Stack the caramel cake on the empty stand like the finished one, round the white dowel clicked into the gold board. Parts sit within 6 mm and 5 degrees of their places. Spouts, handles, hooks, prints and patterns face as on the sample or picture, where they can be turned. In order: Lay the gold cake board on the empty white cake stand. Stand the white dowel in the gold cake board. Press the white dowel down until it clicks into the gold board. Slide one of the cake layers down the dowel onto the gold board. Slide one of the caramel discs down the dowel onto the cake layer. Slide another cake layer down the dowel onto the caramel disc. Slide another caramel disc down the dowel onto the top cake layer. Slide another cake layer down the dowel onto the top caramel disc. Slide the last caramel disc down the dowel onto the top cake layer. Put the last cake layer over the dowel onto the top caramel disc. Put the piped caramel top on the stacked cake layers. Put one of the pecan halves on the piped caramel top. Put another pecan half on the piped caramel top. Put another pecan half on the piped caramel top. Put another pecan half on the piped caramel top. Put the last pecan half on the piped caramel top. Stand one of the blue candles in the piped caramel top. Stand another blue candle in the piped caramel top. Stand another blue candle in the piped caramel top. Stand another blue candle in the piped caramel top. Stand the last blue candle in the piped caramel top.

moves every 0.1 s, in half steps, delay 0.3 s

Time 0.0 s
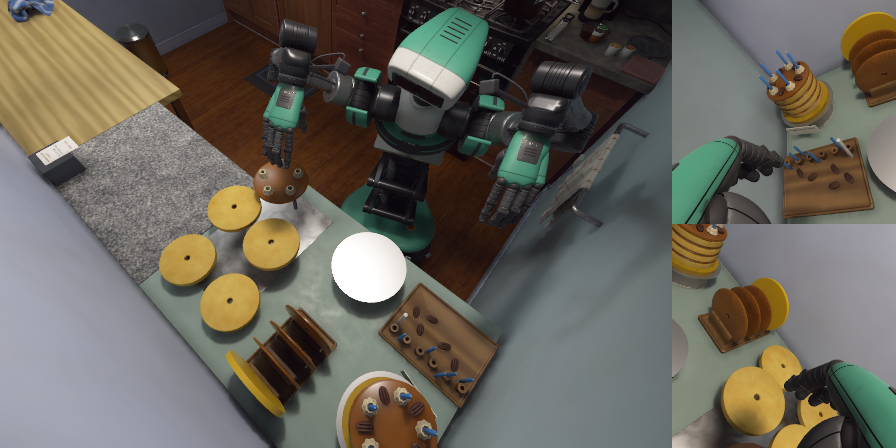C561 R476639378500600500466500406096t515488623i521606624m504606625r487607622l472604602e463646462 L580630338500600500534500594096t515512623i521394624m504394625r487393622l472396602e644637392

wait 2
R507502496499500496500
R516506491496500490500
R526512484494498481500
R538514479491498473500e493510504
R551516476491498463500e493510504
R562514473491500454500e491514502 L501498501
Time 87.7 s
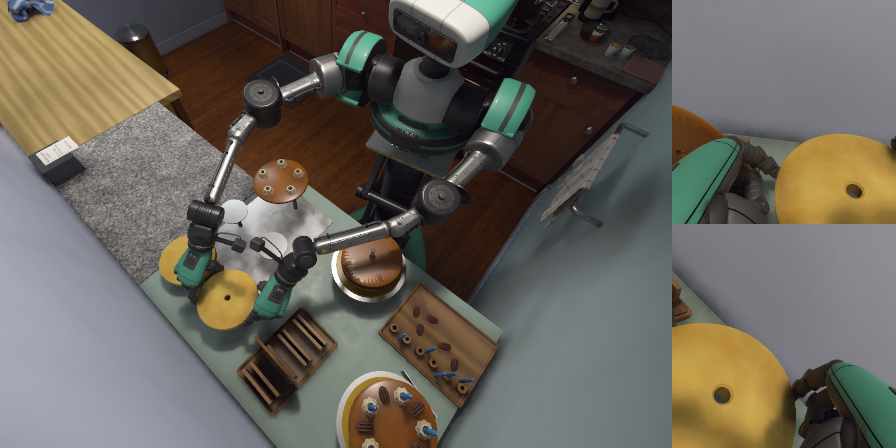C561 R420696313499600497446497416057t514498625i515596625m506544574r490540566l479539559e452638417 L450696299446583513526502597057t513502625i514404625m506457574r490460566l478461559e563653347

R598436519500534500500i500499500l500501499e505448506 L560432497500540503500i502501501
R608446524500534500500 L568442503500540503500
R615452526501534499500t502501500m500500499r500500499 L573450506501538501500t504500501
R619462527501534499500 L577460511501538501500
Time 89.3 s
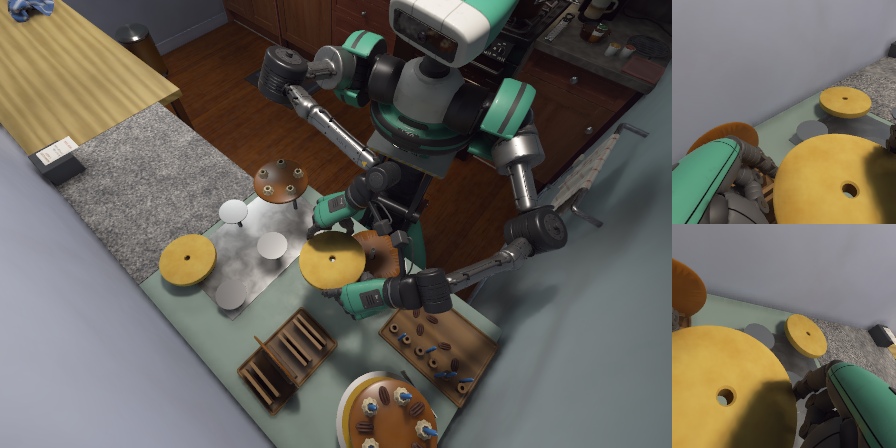C561 R502670336497600498400497491056t512499624i513597625m506543573r490540565l479540558e474611403 L510670306477583551592502538057t512502625i512403625m506457572r490459564l479461558e615654329

R573500518500518497500e545508470 L547500528500524500500
R569500516500518497500e542506475 L544500528501522499500
R561498517500518500500e541504479 L538500527501522499500
R546498512500514500500 L529498523501518501500
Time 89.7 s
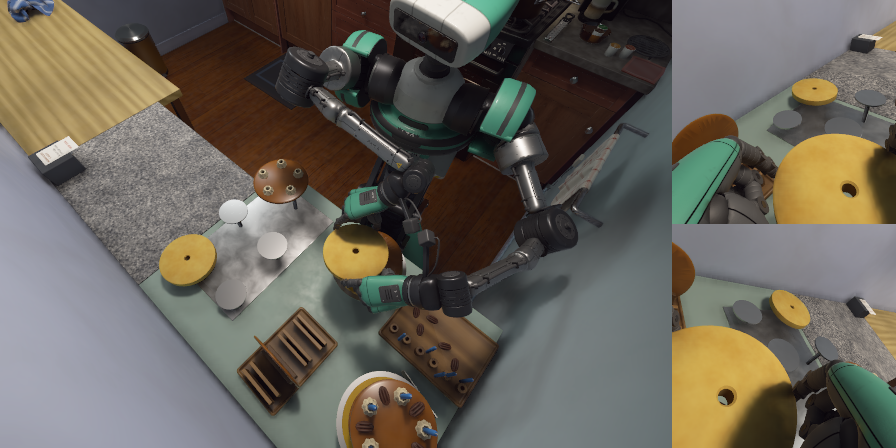C561 R518670340497600499400497505056t512499624i512597625m506543573r490540565l479540558e484609397 L521670310485583554597502524057t512502625i512403625m506457572r490459564l479461558e621655330

R529498506500508500500 L519498518501512501500
R514498501
R504498499
R500498497499500499500 L500500508501504499500
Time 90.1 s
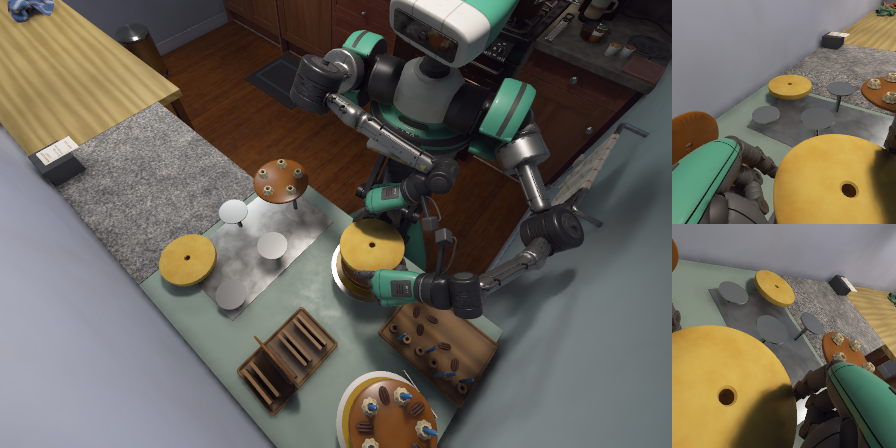C561 R527671343497600499401497515056t512499624i512597625m506543573r490540565l479540558e491610394 L528670313490583555599502514057t512502625i512403625m506457572r490459564l479461558e625656331

R500498497
hold
hold
R501504499 L502504509
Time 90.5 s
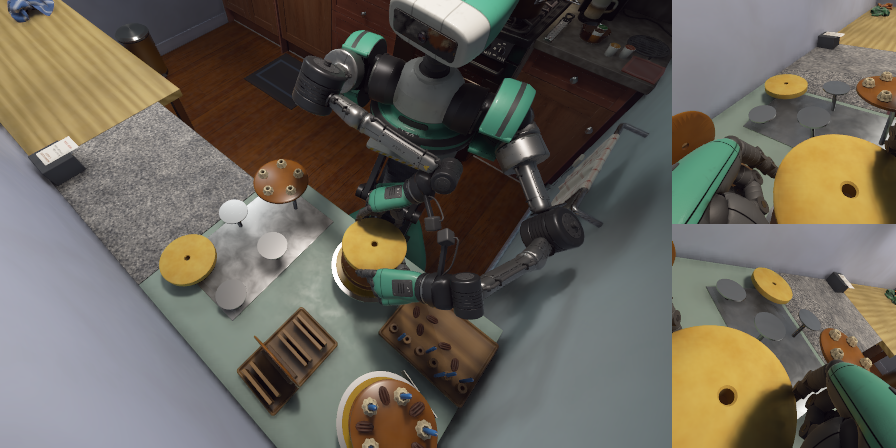C561 R528671344497600499401497516056t512499624i512597625m506543573r490540565l479540558e492610393 L528670314492583556599501513057t512502625i512403625m506457572r490459564l479461558e624656331

R503514500 L504514507
R503532500e493528490 L504532507t502500500i503503501
R503548500e489544485 L503548506
R501552499e492544485 L501552507500502500500
R500546500e491540490 L501546504i502502501
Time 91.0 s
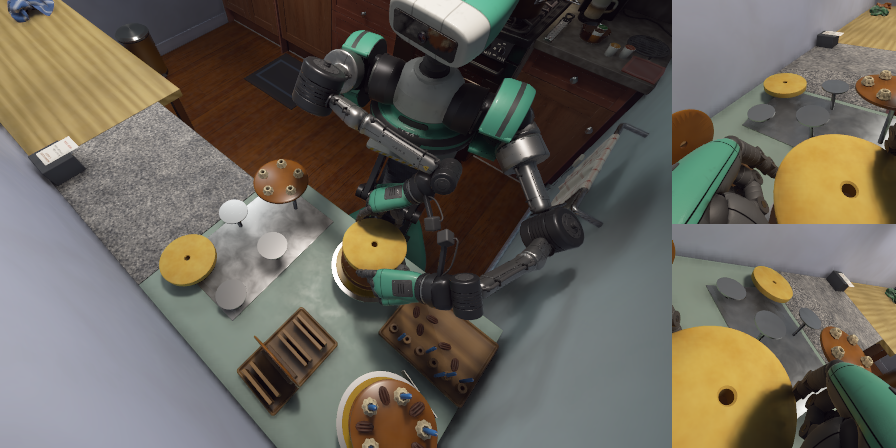C561 R528673344497600499401497516056t513499624i513597625m506543573r490540565l479540558e491612392 L528672314492583556599502513057t512502625i513403625m506457572r490459564l479461558e625657331

R500528508t502499500 L499530496t501500500i501500500
R499512520t502498500i502500500m500500501r500500501 L498512486t500501500i500499500
R500502524t501497500i501502500m500500502l500499501 L500504482
R500500521i500503500e491488508 L500500482m500500501
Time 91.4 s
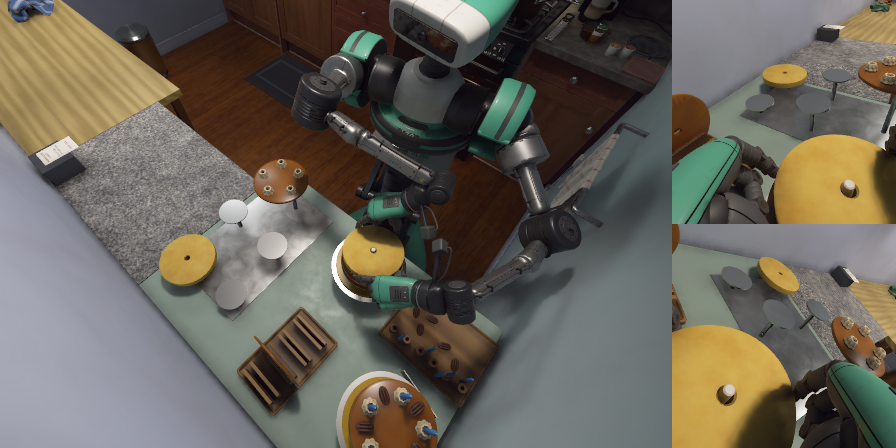C561 R528683344497600499401497516056t514499624i513596625m506543573r490540565l479540558e489620390 L529682313492583556599501513057t513502625i513403625m506457572r490459564l479461558e626660332

R501500513r500500501e497488506 L499500487t501500500i501499500r500500501l500500501
Re500492503 Lt502501500
R499498501 Lm500500501r500500502
Li501500500
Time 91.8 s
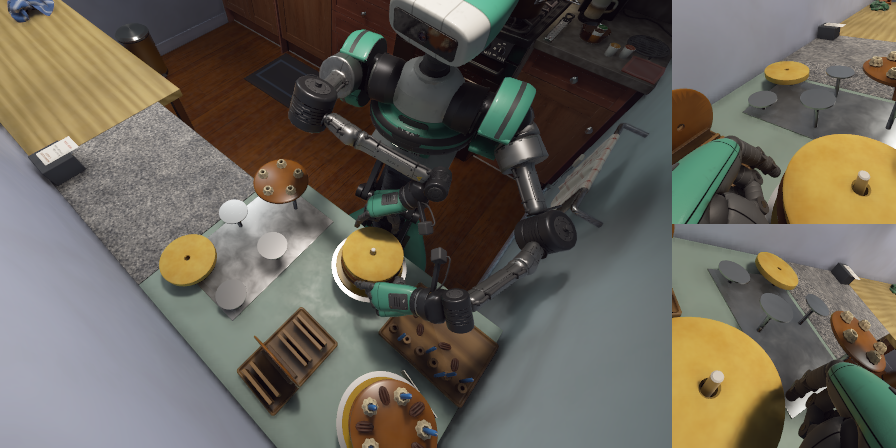C561 R528684349497600498401498516060t515496624i515598625m506543574r490540565l478539559e488619391 L528683310492583556599502512059t513503625i513402625m506457573r490459564l479461558e623660332

hold
R500492503e504490502 L500492497
R501484507e501480507 L499482493
R499472511499498499500e502462514 L498468486499498501500
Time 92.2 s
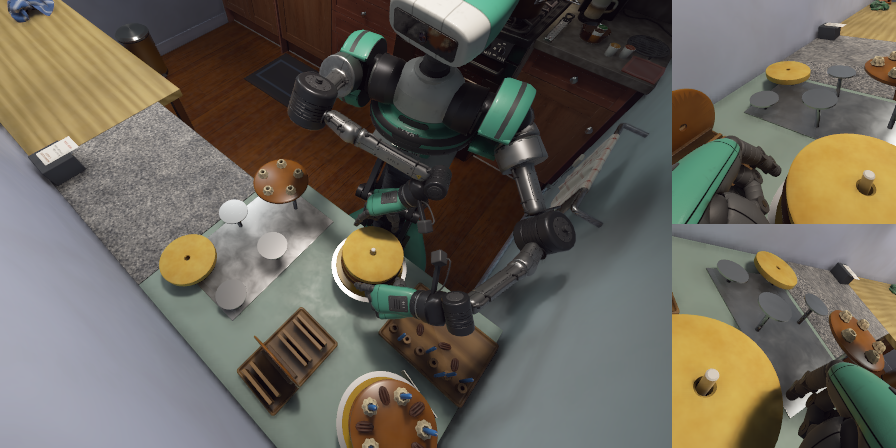C561 R528683349497600499401498516060t515496624i515598626m506543574r490540566l478539559e488618391 L528683310492583556599502512060t514504625i514402625m506457574r490459566l479461559e623660332

R495462510499496496500t500503500i500498500e499450523 L497460481497494500500t500498500i500504500
R482462492496488493500t500508500i500492500e491442532 L494456476493486498500t500493500i500509500
R469470469492480491500t500512500i500489500e479458533 L487462471489480497500t500489500i500512500
R456478448491474490500t500511500i500489500e463480531 L482472462485474498500t500490500i500512500
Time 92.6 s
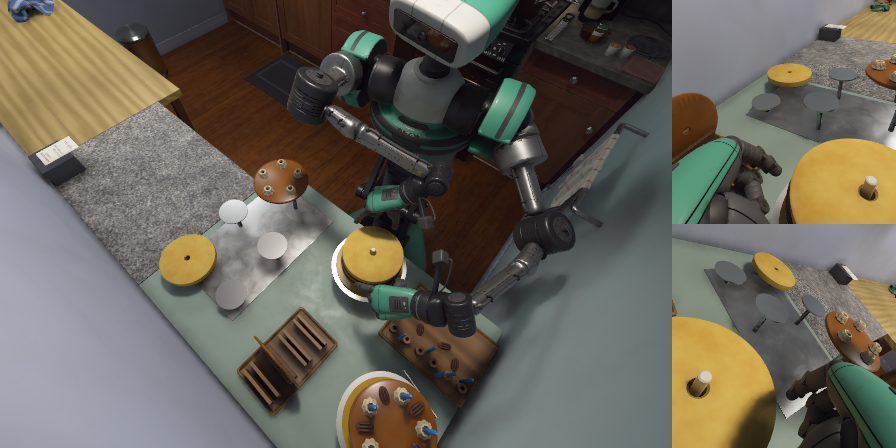C561 R528679350498600498401498515060t515496624i515598626m506543574r490540566l478539559e488611394 L528679307491583555599502513060t514504625i515402625m506457574r490459566l479461559e622658331

R448486439491472490500t500511500i500489500e458500525 L481486458485474498500t500490500i500512500
R456492448490476492500t500511500i500489500e465506518 L485494462489480499500t500490500i500512500
R471496465493482495500t500510500i500489500e477504513 L490500474492486500500t500491500i500512500
R487498482t500509500i500489500 L496500487t500491500i500505500
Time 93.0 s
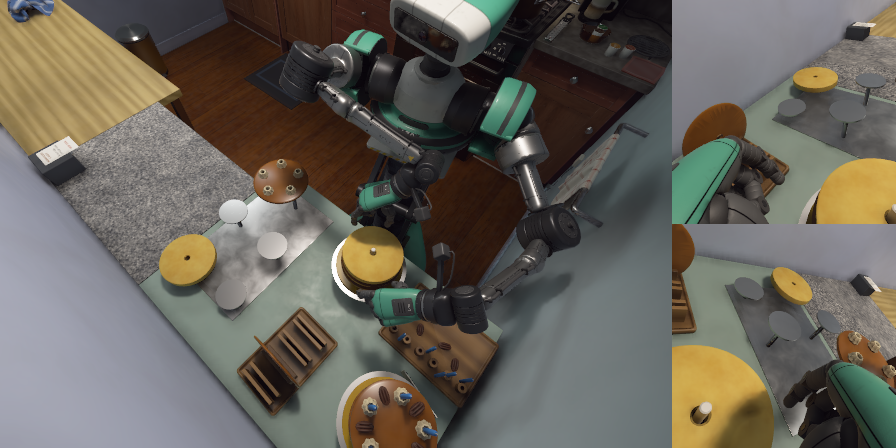C561 R521674343505600493400505500041t515508625i515586626m506543574r490540566l478539559e481606400 L525672300485587546596502528042t515493625i515416625m506457574r490459566l479461559e621653330

Rt500508500i500494500 Lt500491500i500505500
Rt500501499i500495499 Lt501499499i501504499
Rt501511498i502486497m500500498r500500498l500501499 Lt502490498i502516497m500500498r500500498l500500499
Rt500499500i500498500m499500500r499500500l501500500 Lt501497500i500501500m500500501r500501500l500501500 B500500499
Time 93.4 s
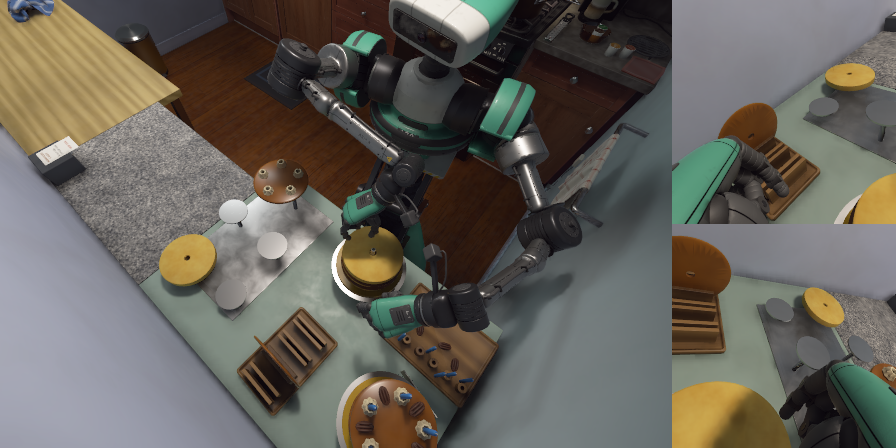C561 R516673336509599491401508489023t515520625i515572626m506543574r490540566l478539559e478607402 L523672295482590540593503535025t514482625i515428625m506457574r490459566l479461559e621653330

Rt500508499i501493499m500500499r500500499l501500499 Lt500489499i500506499m500500499r500500499l500500499 B501501489
Rt499497501i499507501m500500501r500500501l500500501 L499498501t499501501i499493502m500500501r500500501l500500501 B503503472
B505505456
Li499495501 B506506453
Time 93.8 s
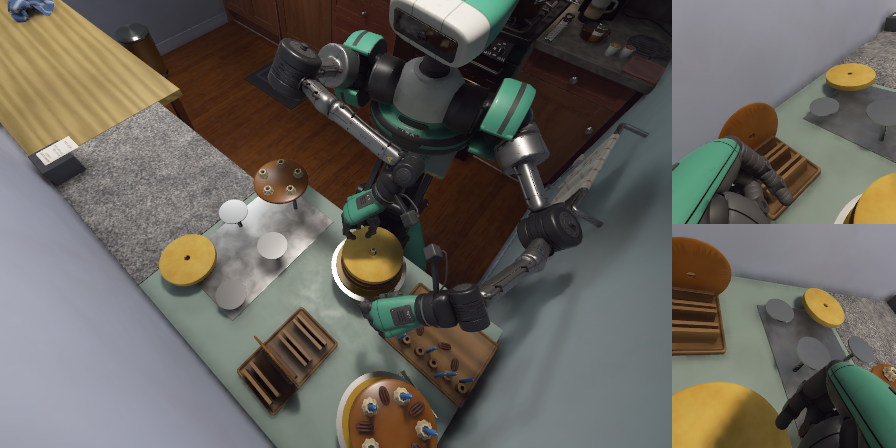C561 R516673336509599490401508490013t516526624i516564625m506543574r490540565l479539559e478607403 L523672295482590540594503535013t516475624i516436624m506457573r490460566l479461559e620653329

Rt500499500 B505505462
B503502481
hold
hold
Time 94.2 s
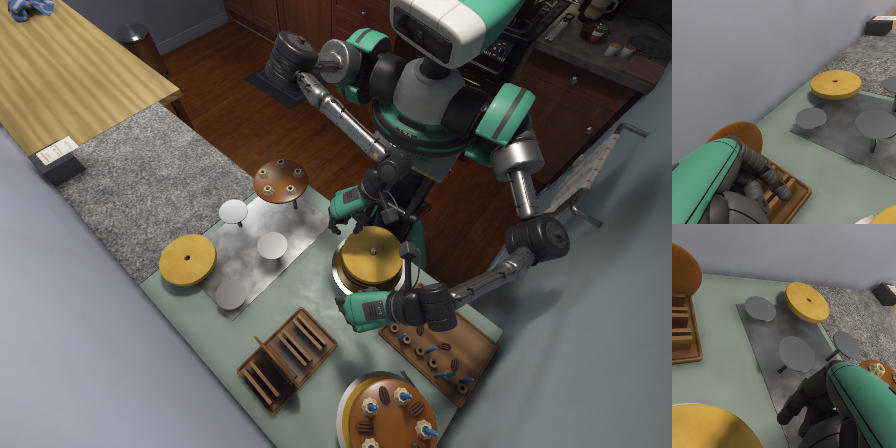C561 R505673340508599489400508501017t515524624i515569625m506543574r490540566l478539560e475607411 L507672299487590542597503524016t515475625i515431626m506457574r490460566l479461560e607653321

hold
hold
hold
hold
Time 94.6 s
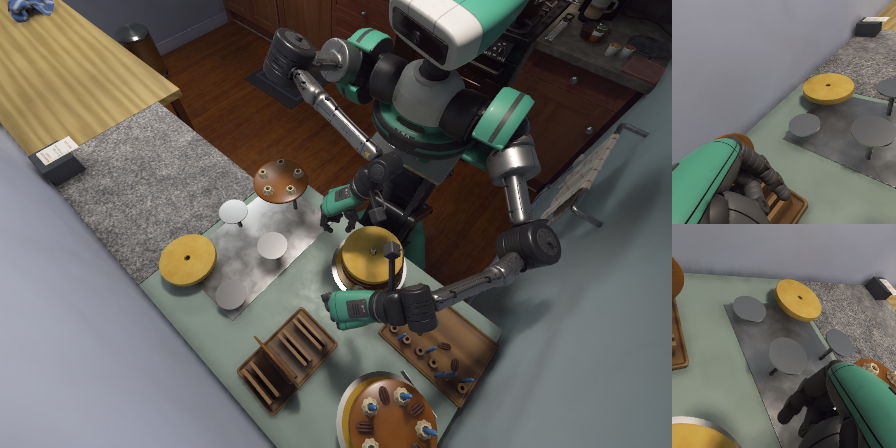C561 R503673341508599489400508503017t515525624i515569625m506543574r490540566l478539560e475607411 L505672300488590542598503522016t515475625i515431626m506457574r490460566l479461560e606653320

hold
hold
R478498482496490498500 L492502483496494501500
R454498458493480498500 L482506462490486501500
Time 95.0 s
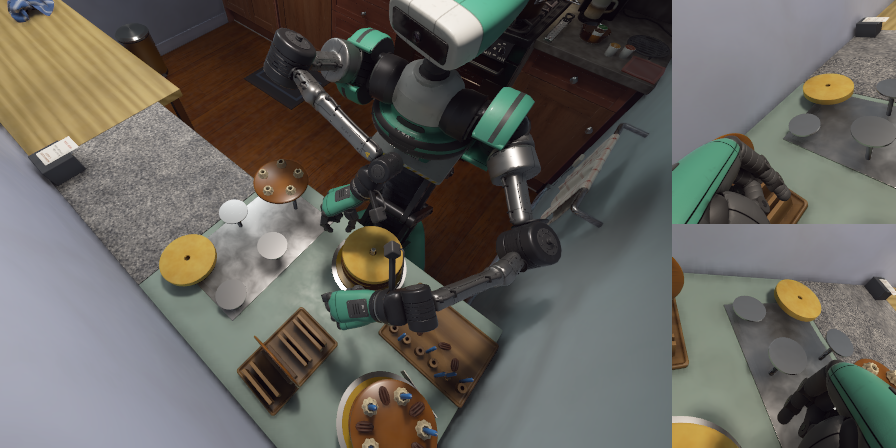C561 R503673341508599489400508503017t515525624i515569625m506543574r490540566l478539560e475607411 L504672299488590543597503522016t515475625i515431626m506457574r490460566l479461560e606653320

R429502440490470498500 L472514442487480501500
R419504428487466498500e468520521 L465518432484476501500
R412508423485464498500e469524517 L465524426483474502500
R412510421484462501500e472528514 L467526425481476503500
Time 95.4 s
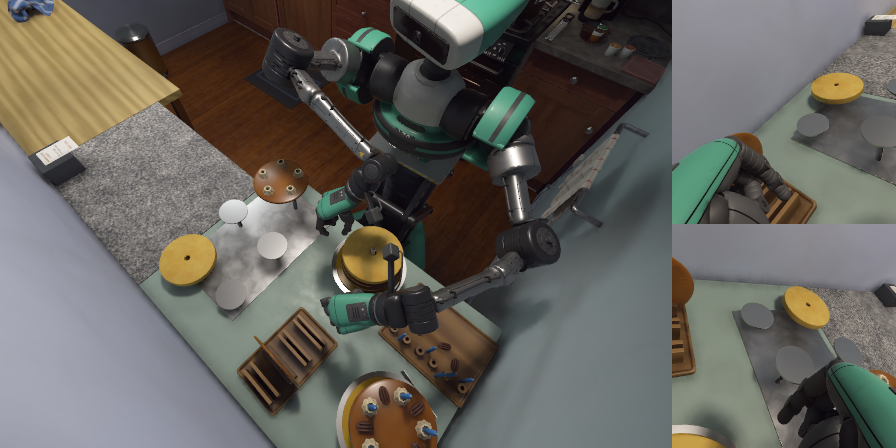C561 R498673335510599487401509494017t515525624i515569625m506543574r490540566l478539560e471609413 L502673294485591538596505528016t515475625i515431626m506457574r490460566l479461560e603652320

R413516422483462502500e474538507 L470528425480478502500
R413522422481464503500e477546502 L470532425482476500500
R415530424480466505500e482550495 L471532426480476499500
R417536424477466505500e488554492 L471534429480476499500
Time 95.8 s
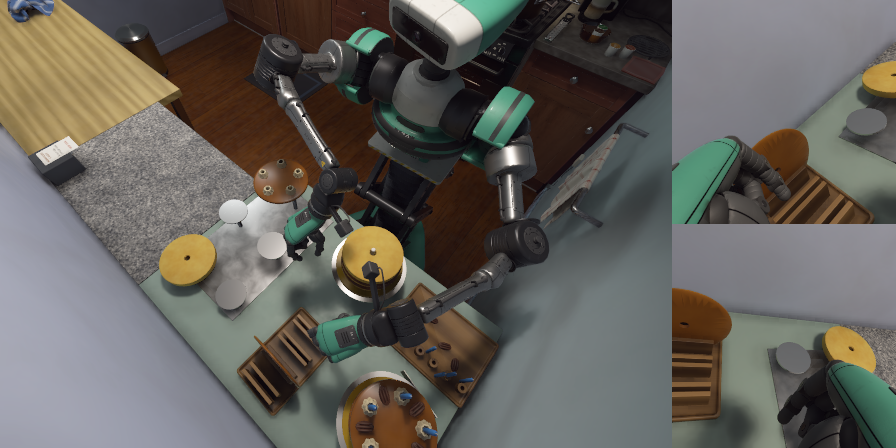C561 R480675319514597482406508467017t515525624i515569625m506543574r490540566l478539560e466615415 L495678278478595524590510543016t515475625i515431626m506457574r490460566l479461560e596652321

R422544425474468504500e492560485 L474532435479476498500
R427554428474470504500e500568482 L479536441480476496500
R437560433473474506500e507572478 L483532448480476496500
R445564439471478507500e515570475 L487528458482476495500
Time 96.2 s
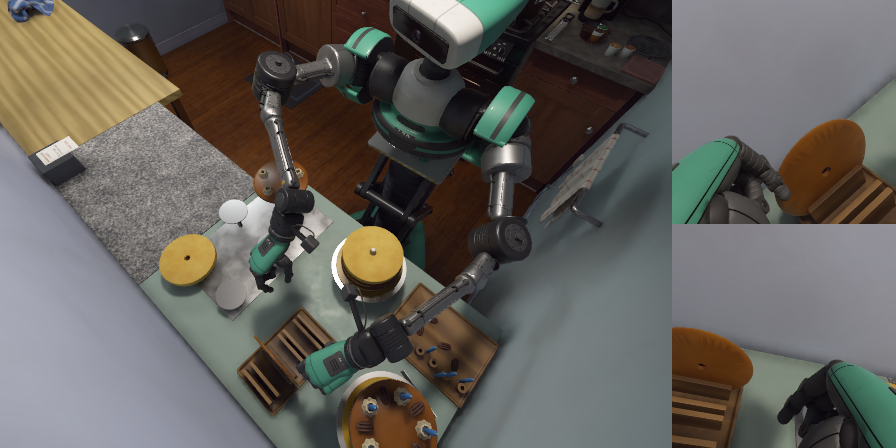C561 R463681303518595473417500445017t515525624i515569625m506543574r490540566l478539560e463626413 L489685263477597508582515556016t515475625i515431626m506457574r490460566l479461560e586651323

R460564453471484507500 L493522474485480492500
R472554466476490506500 L497516484489484494500
R485530481486494502500 L499506493492490497500
R496510493493498501500
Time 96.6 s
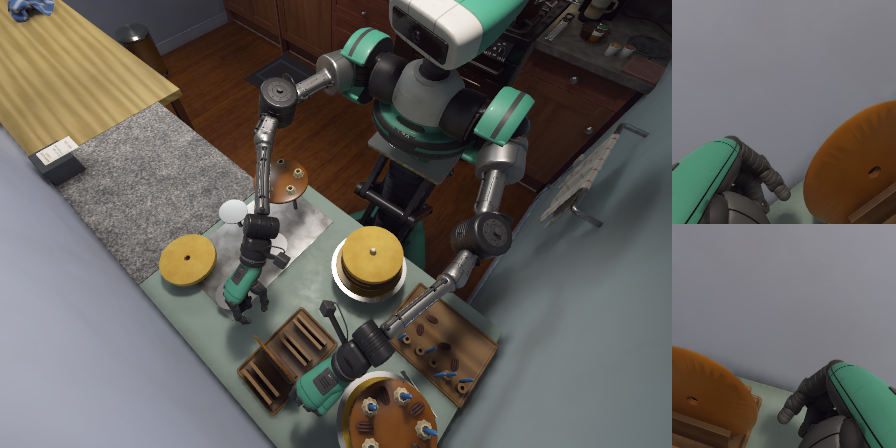C561 R450694289520590460428486432017t515525624i515569625m506543574r490540566l478539560e466641408 L486692252480598493572519566016t515475625i515431626m506457574r490460566l479461560e578651325

hold
R500500500
hold
hold
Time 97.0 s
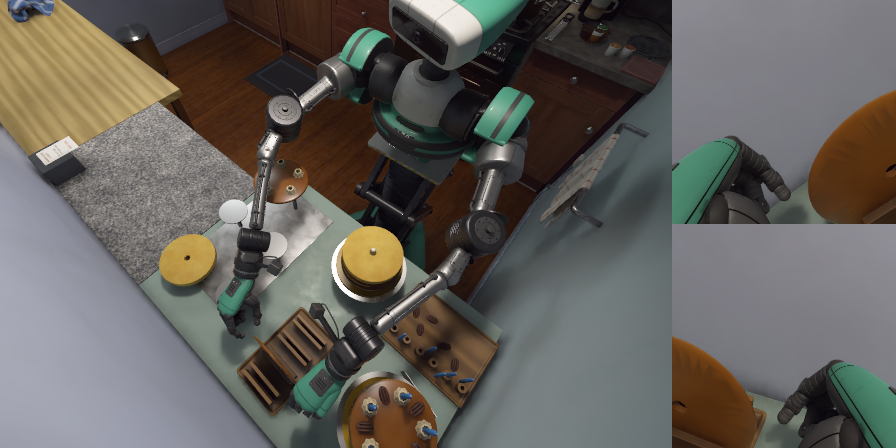C561 R448700286520586453431479431017t515525624i515569625m506543574r490540566l478539560e467645407 L486693250483598487569521569016t515475625i515431626m506457574r490460566l479461560e578651326

hold
hold
hold
R501498499
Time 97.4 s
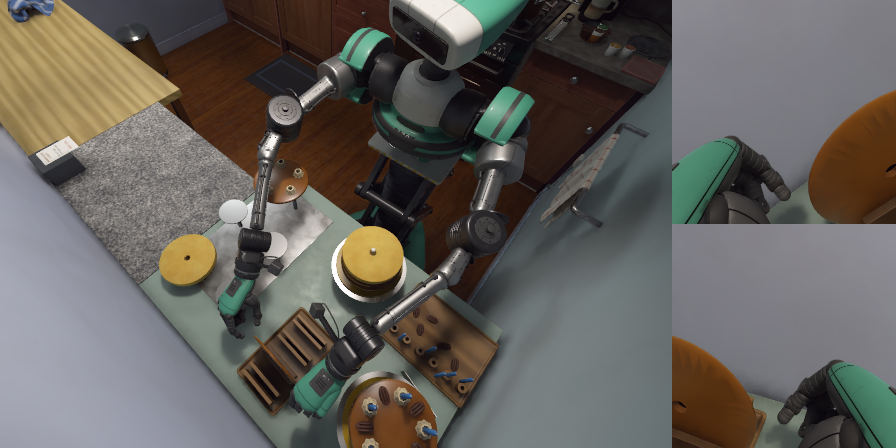C561 R448700286520586453431479431017t515525624i515569625m506543574r490540566l478539560e468645407 L486693251483598487569521569016t515475625i515431626m506457574r490460566l479461560e578651326

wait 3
R504504496 L496508504
R510512491t500503500i500498500 L490516509t500495500i500503500
R518516481500500497500t500505500i500496500 L481522517t500493500i500505500
R524514476 L475520523501502501500i500506500
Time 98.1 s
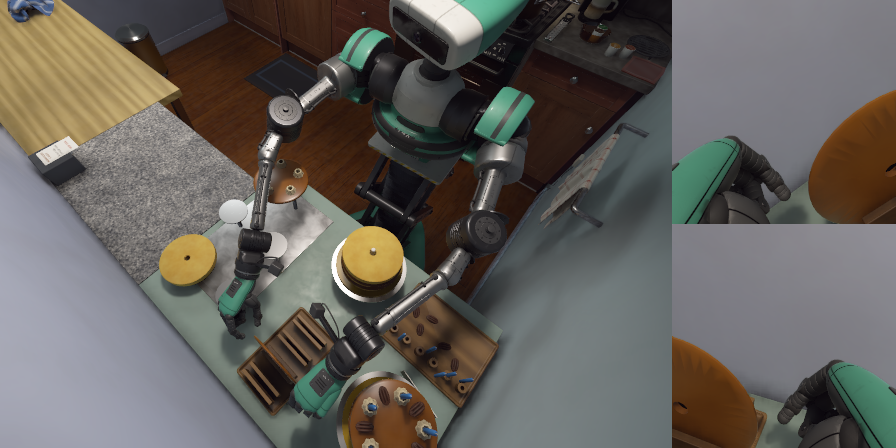C561 R448700285520586453431479431017t515525624i515569625m506543574r490540566l478539560e468646407 L486693250483598487569521569016t515475625i515431626m506457574r490460566l479461560e578651326

R525508477t500504500i500496500 L476514521t500494500i500506500
R519498483t500504500i500496500 L482506516500500500500t500495500i500506500
R509496492i500496500 L492500510t500495500i501506500
Rt500503500i500496500 Lt500495500i501506500
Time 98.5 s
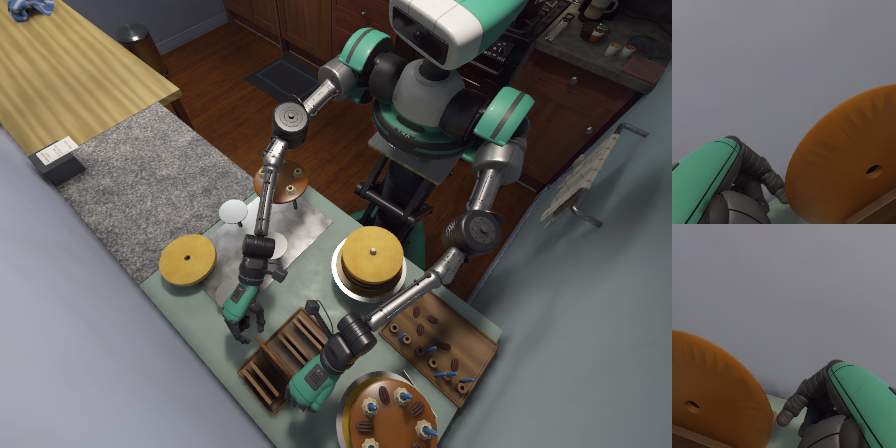C561 R452703281521586453431480431011t515529624i516566625m506543574r490540566l478539560e474649402 L482698254483598488569521569007t515469625i515436626m506457574r490460566l479461560e575653327

Rt500504500i500495500 Lt500495500i501506500
R500500500t500504500i500495500 Lt500495500i501506500
Rt500504500i501495500 Lt500497499i500504499
Rt500504500i501495500 Lt501493497i501507497m500500499r500500499l500500499
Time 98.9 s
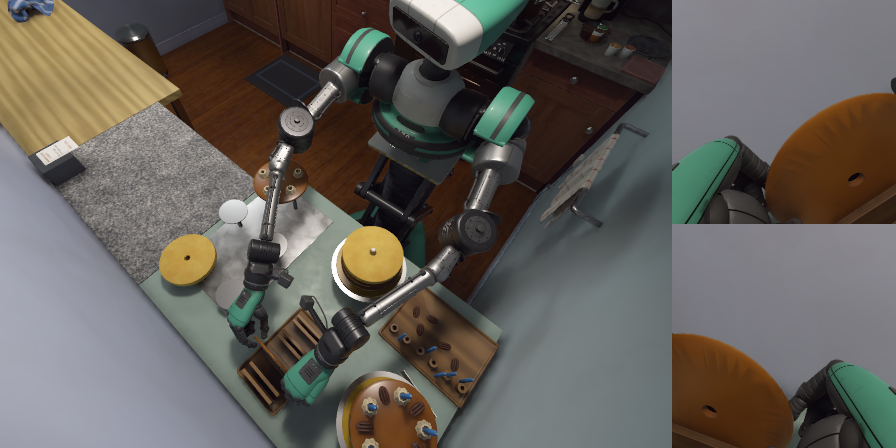C561 R454702280521586453431479431005t515533624i516561625m506543574r490540566l478539560e475649401 L480698256483598488569521569000t515463625i516443626m506457574r490460566l479461560e574653327

Rt500504500i501495500 L499500501t502489495i502511495m500500497r500500497l501500497
Rt500501500i500498500 Lt502485495
Rt500504498i500495498m500500499r500500499l501500499 Lm500500497r500500497l501500497
Rt501509497i501491496m500500497r500500497l501500497 L500498500t501487496m500500497r500500497l500500498
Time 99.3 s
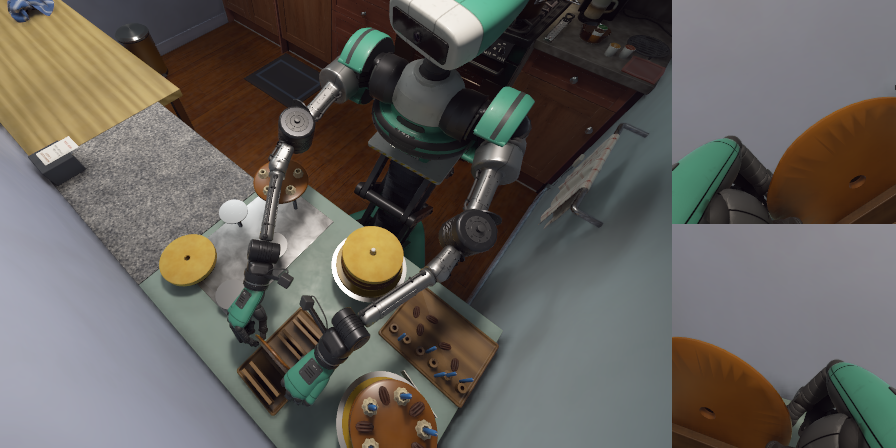C561 R454702280521586453431479431000t515537625i516556626m506543574r490540566l478539560e475649401 L480698256483598488569521569000t515464625i516447626m506457573r490460566l479461559e574653327

R500488500t501511496i502489496 L500488500t501489496i502512495m500500497l500500498
R500474500m500500497r500500497l501500497 L500472500m500500497r500500497l500500498
R500452500t501511496i502489496m500500497r500500497l501500497 L500452500
R501436501499502501500m500500497 L500438500500504503500m500500497r500500497l500499498
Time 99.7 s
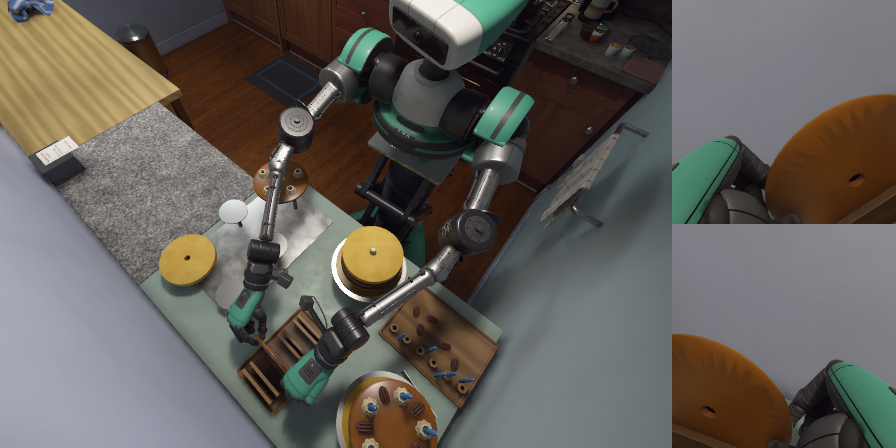C561 R454703280521586453431480431000t515538624i516555625m506543572r490540564l479539558e475649401 L480698256483598488569521569000t515461624i517445626m506457569r490460562l479461556e574653327

R503436500494502505500m500500497r500500497l500500498 L500440497500510508500
R506448503490500509500m500500497r500500497l500500498e479460516 L500448494498518515500
R510462508487500515500 L504464499496524520500i501511496m500499498r499499498l500499498
R516468515484498518500m500500497r500501498l500501498 L508470503493528525500
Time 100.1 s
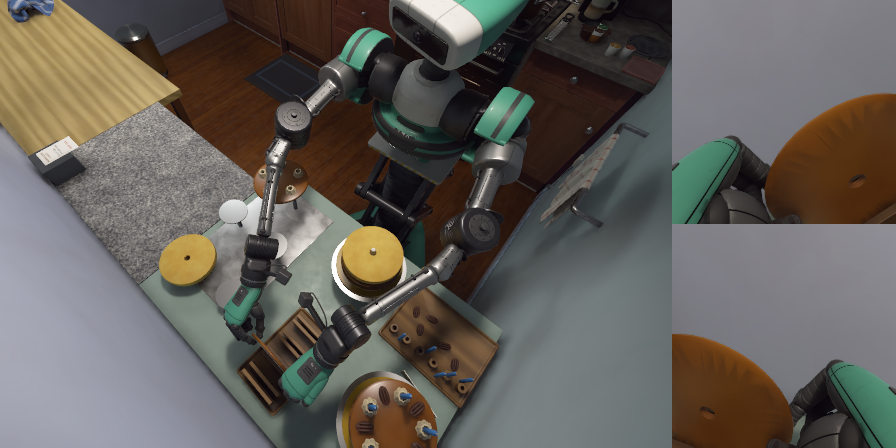C561 R454692280520586452430478432000t515538624i516555625m506543569r490540561l479539555e472643403 L480688255482598488570522568000t515461624i517445625m506457566r491460559l479460553e576649326

R524474524481498520500 L516476512492528526500e563528480
R530474530480496523500 L524476521490528528500t502489497m500499499r500498499l500499499e570534482
R535474536479496524500m500501498r499501499l500501499 L531478531490528528500e576540488
R539472543479494527500 L535478536489528529500e575544497
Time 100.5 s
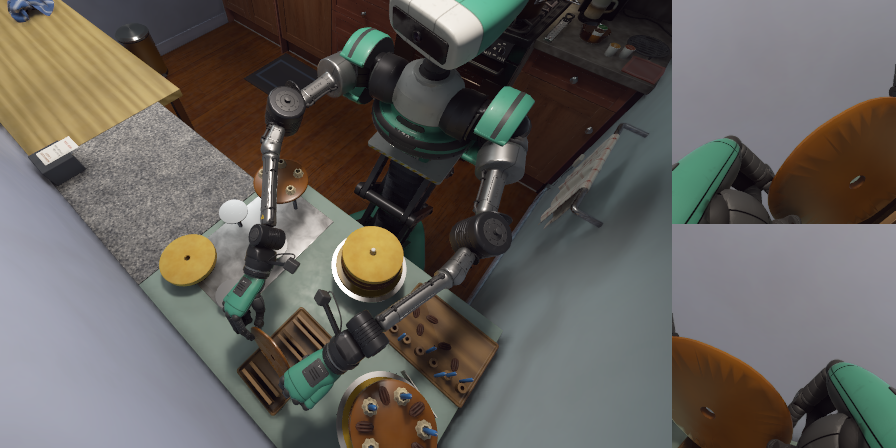C561 R456685281511582444434464434000t515538624i516555625m506544565r491540558l479540552e466638409 L480681255465593489577535554000t515461624i516445625m506456564r490459557l478459551e585652323

R544476549480494529500 L540482544489526529500
R547478552482492530500r500501499l500501499e472514541 L544482549487526531500
R551482556482492530500e475510541 L547484555486526529500
R555482561483492532500e478510539 L550486558486526529500
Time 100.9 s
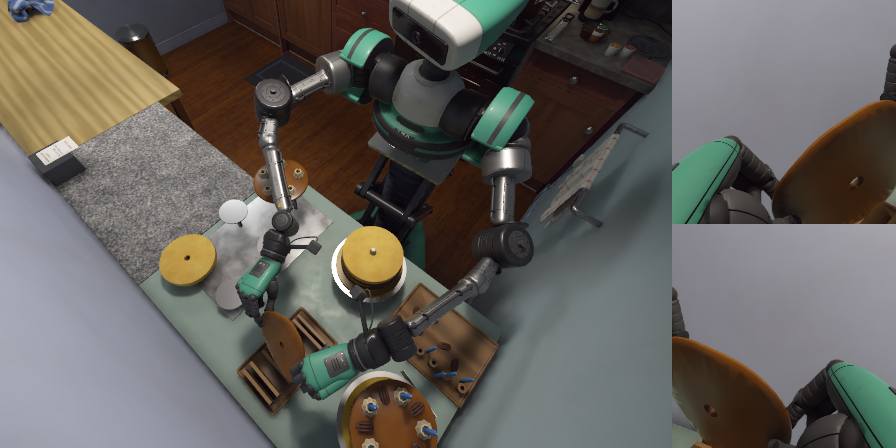C561 R462679289499574433444443439000t515538624i516555625m506545563r490541557l478541551e458641419 L486676262446583490577554535000t515461625i516445625m506455563r490457556l478458551e601661322

R558484564484492533500e481510536 L554486562484526528500
R560484567484490533500e484506533 L556488565482524527500
R562486568486490535500e487504531 L560488567482524527500
R564488571485492538500e490504525 L563490570482524527500
